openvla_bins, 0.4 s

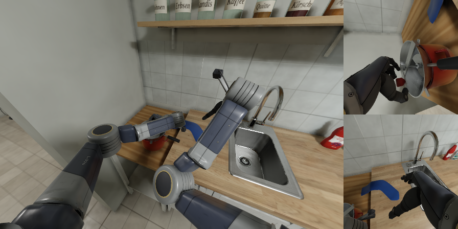R 189 -1 516, -37 44 82, 83 -25 51, 96, tips 15 -12 123, 21 106 124, 4 106 125, -13 107 122, -28 104 102. L -125 87 711, -71 61 36, 13 62 -78, 38, tips 15 -9 116, 15 -82 118, 6 -43 76, -10 -40 66, -21 -39 59. Base. Camera 1507, 0 -81 -59

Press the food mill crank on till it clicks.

127 128 128 128 128 128 255 128 128 128 128 128 128 128 128 128 128 128 128 128 128 128 128 108 113 128 128 128 105 128 128 128 127 127 126 128 128 128 128 128 128 128 128 128 128 128 128
